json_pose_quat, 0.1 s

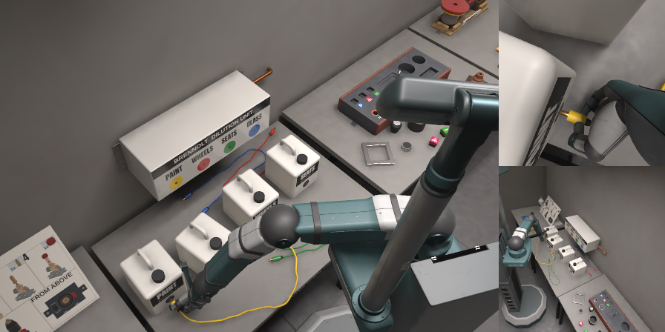R 198 635 36, -2 84 -54, 15 -53 -83, 3, tips 19 33 106, 19 59 108, 6 45 63. Base. Camera -373 544 1469, 59 -16 -79, -25 -97 0
{"arm": {"position": [0.198, 0.635, 0.036], "rotation": [0.479, -0.875, -0.069, -0.027], "gripper": 0.003, "thumb": [0.019, 0.033, 0.106], "index": [0.019, 0.059, 0.108], "middle": [0.006, 0.045, 0.063]}, "base": [0.000, 0.000, 0.000]}

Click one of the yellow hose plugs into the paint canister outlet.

{"arm": {"position": [0.197, 0.635, 0.036], "rotation": [0.478, -0.875, -0.069, -0.028], "gripper": 0.000, "thumb": [0.021, 0.048, 0.098], "index": [0.021, 0.044, 0.100]}}
